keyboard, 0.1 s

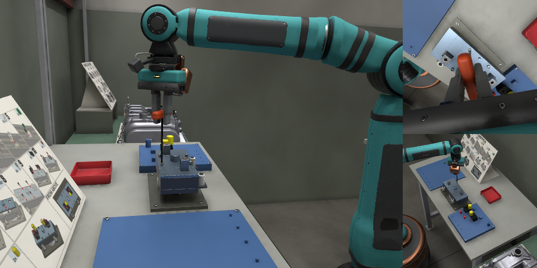R -94 152 784, 0 100 0, -92 0 40, 17. Camera 1241, 1 23 97, 100 -3 0

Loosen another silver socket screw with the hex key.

> q12 x17
